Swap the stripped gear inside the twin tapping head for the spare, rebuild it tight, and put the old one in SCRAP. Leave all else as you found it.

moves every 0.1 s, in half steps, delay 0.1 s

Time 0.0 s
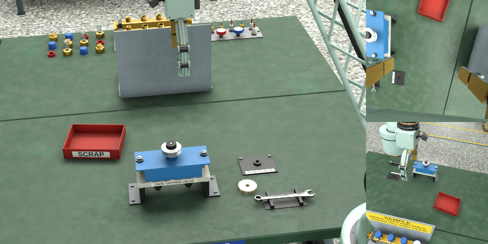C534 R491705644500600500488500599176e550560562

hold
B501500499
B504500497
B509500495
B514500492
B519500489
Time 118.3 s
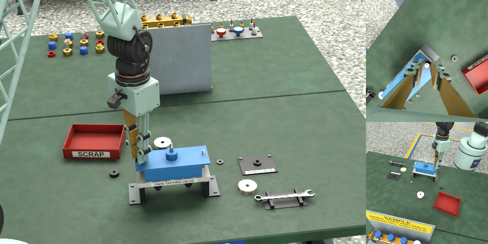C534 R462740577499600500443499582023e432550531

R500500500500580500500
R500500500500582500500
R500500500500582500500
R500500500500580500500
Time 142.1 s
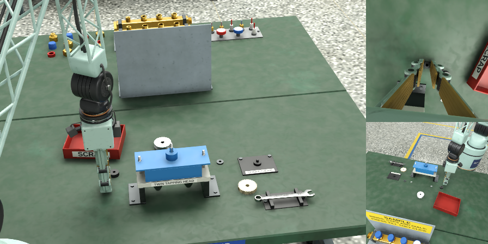C534 R434772583500600500488500599020e426571564

hold
hold
R500500500500500500513
hold
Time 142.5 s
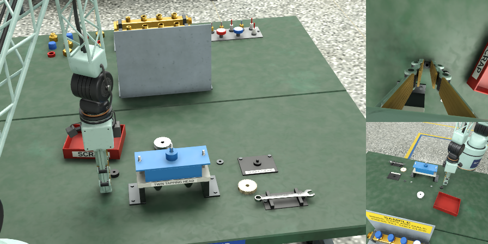C534 R434772583500600500488500599020e426571564

hold
hold
R500498500
R500486500
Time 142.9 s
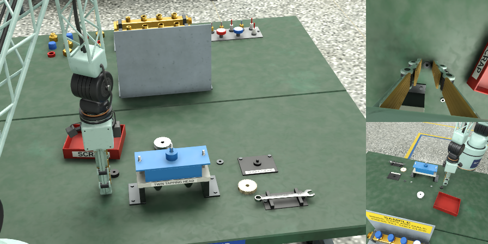C534 R434772583500600500488500599034e426571564

R500466500500502500540
R503436499500516500540
R506412500500530500540
R511400498500536500540
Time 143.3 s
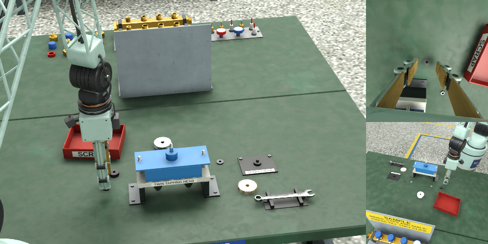C534 R434759583500600501500499600071e422561553

R520398499498538499533
R530398499497538501500
R541400499499538502500
R555410495499538502500
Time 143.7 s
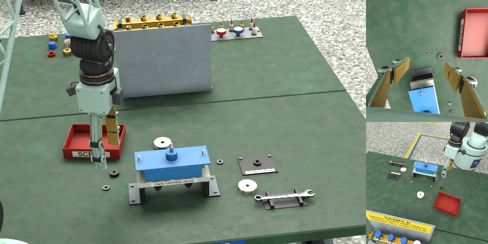C534 R441737583500600501528499596104e418547533

R568418496498536499500
R581432495498538499500
R590446494498538499500
R601464493498538499500
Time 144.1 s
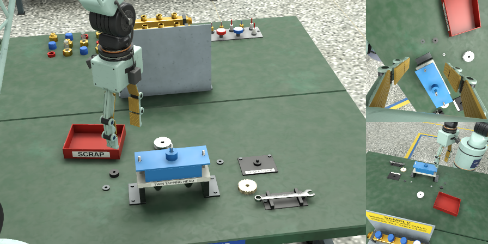C534 R457721582499600501554499584104e422542520

R605482493496538499500
R605506493497538497500
R596524494500538496500
R569536494500538496500
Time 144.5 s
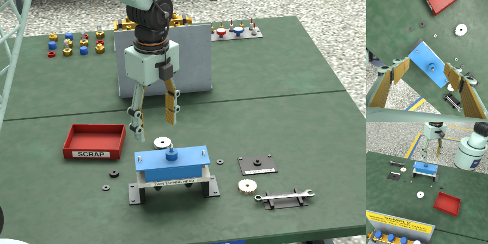C534 R479721580498600501576501566104e433545521

R540536496500540496500
R515524499500556496500
R504508500500572496500
R500502500499580497500
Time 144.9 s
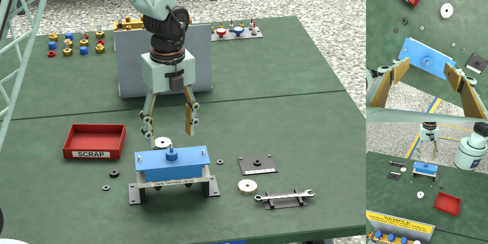C534 R484726579499600501596500529104e438548523

R500502500499580497500
R500502500500580500500
R500500500500582500500
R502500501500580500500
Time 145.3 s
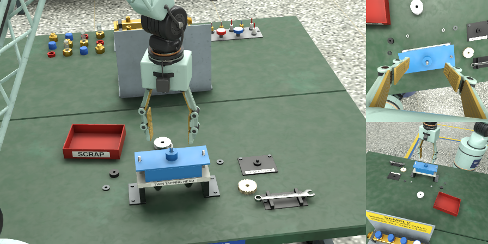C534 R484726579500600500595500467104e438548523

R499500502500580500500
R500500500500580500500
R500500500500580500500
R500500500500580500500
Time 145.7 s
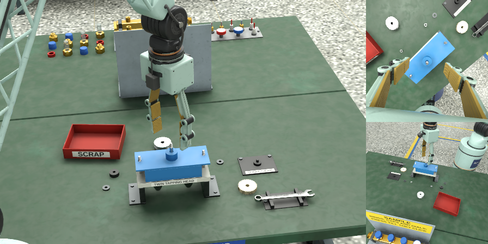C534 R484726580500600500558500419104e438548524

R500500500500578500500
R500500500500562500500
R500502500500542500500
R500518500500520500500
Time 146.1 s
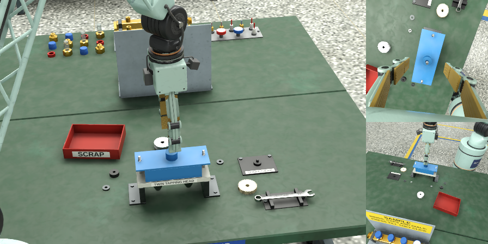C534 R484726580500600500514500401104e438548524

R500540500
R500564500
R500578500
R500572500
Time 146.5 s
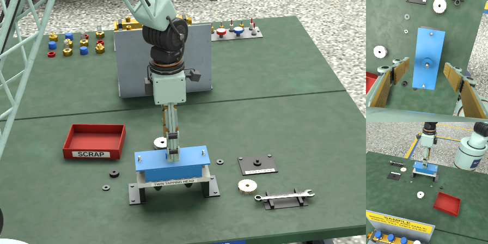C534 R484739580500600499512499401104e444555531

R500550500
R498522499
hold
R500498500
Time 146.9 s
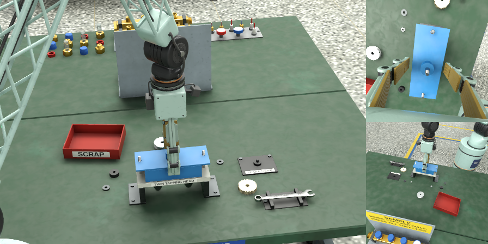C534 R484746580500600500512500401104e447558535

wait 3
R500500500500500500460
R500500500500500500460
R500500500500500500460
hold
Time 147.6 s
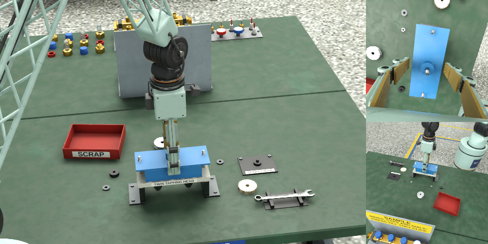C534 R484745580500600500513500401101e447558535

R500500500500500500460
R500500500500500500460
R500500500500500500490
R500500500500500500490
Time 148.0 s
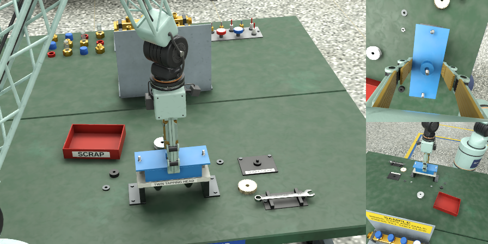C534 R484745580500600500512500401083e447558535

R500494500500500500490
R500482500
R500462500
R500442500
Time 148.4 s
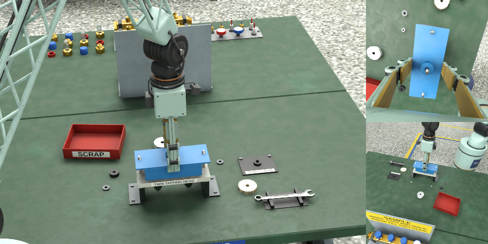C534 R484742580500600500512500401083e445556533

R500424500
R500416500
R500410500
R501402503
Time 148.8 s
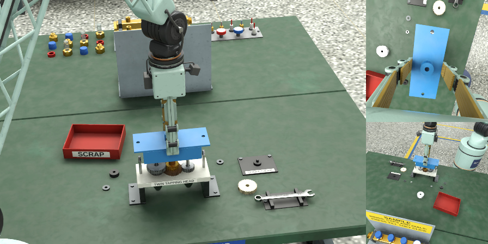C534 R484725580500600500512500401083e437548523

R502394507
R501392513
R502396524
R504400536
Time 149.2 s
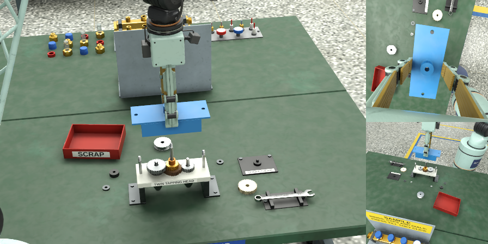C534 R484702582500600500512500401083e428540513

R505416553
R506440575
R508476593
R509510600
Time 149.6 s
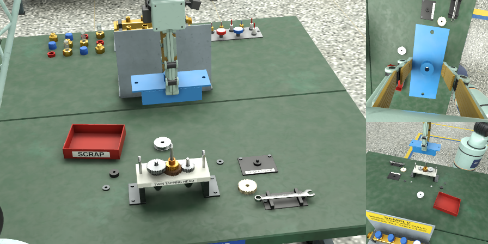C534 R485688597500600498512498401083e427542517

R510538598
R508554591
R508562585
R506568579
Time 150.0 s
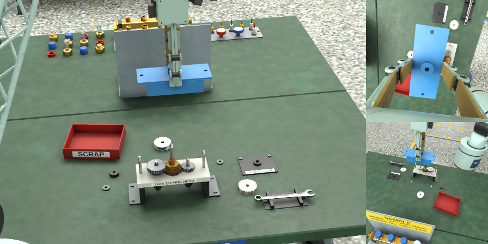C534 R487699617500600498512498401083e433552535

R506572575
R506576573
R506578573
R506580569
